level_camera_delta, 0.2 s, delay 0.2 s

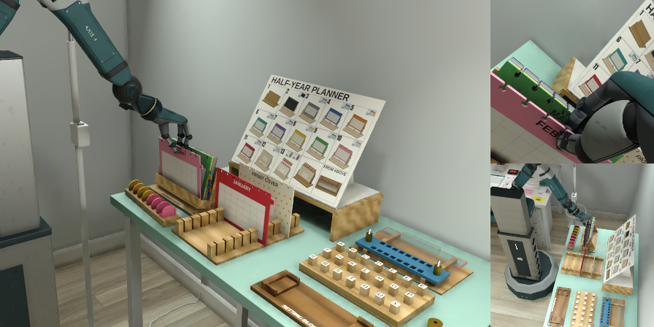R -174 441 1314, 16 98 6, 82 -17 55, 0, tips 15 41 123, 21 51 125, 5 54 125. Base. Camera 603, 2 34 94, 100 -5 0

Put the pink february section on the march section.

R505505505500500500500t509534481i497477486m500486492 B500500500
